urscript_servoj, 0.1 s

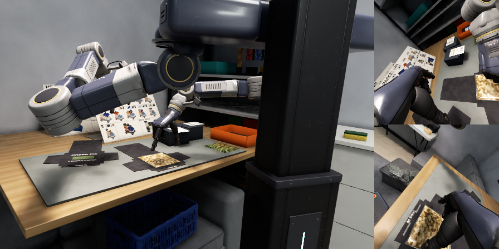R joints -2 78 -91 71 107 -60 -47, 376 169 84, -4 -2 -100, -39 92 0, 71, tips 16 -12 123, 15 104 124, 6 44 75, -10 40 69, -22 39 63. L joints 82 71 -64 100 92 -75 -23, 473 328 223, 14 -10 -99, -80 57 -17, 72, tips 15 12 123, 15 -105 124, 6 -44 74, -10 -40 66, -22 -39 60. Torso joints 622. Base. Camera -548 382 363, 93 -30 -20, -30 -95 4
servoj([-0.0362, 1.3672, -1.5855, 1.2403, 1.8707, -1.0432, -0.8258]) # right
rq_move(67) # right
set_thumb([0.016, -0.012, 0.123]) # right
set_index([0.015, 0.104, 0.124]) # right
set_middle([0.006, 0.044, 0.075]) # right
set_ring([-0.010, 0.040, 0.069]) # right
set_little([-0.022, 0.039, 0.063]) # right
servoj([1.4239, 1.2318, -1.1186, 1.7537, 1.6081, -1.3004, -0.4046]) # left
rq_move(64) # left
set_thumb([0.015, 0.012, 0.123]) # left
set_index([0.015, -0.105, 0.124]) # left
set_middle([0.006, -0.044, 0.074]) # left
set_ring([-0.010, -0.040, 0.066]) # left
set_little([-0.022, -0.039, 0.060]) # left
set_torso([0.622])
set_base([0.000, 0.000, 0.0000])

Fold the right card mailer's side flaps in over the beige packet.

servoj([-0.0338, 1.3655, -1.5839, 1.2363, 1.8716, -1.0465, -0.8322]) # right
rq_move(93) # right
set_thumb([0.016, 0.000, 0.124]) # right
set_index([0.015, 0.098, 0.125]) # right
set_middle([0.006, 0.044, 0.074]) # right
set_ring([-0.010, 0.040, 0.066]) # right
set_little([-0.021, 0.039, 0.060]) # right
servoj([1.4259, 1.2243, -1.1216, 1.7534, 1.6102, -1.3025, -0.4168]) # left
rq_move(81) # left
set_thumb([0.015, 0.007, 0.125]) # left
set_index([0.015, -0.094, 0.126]) # left
set_middle([0.006, -0.043, 0.074]) # left
set_little([-0.021, -0.039, 0.060]) # left
set_base([0.000, 0.000, 0.0001])
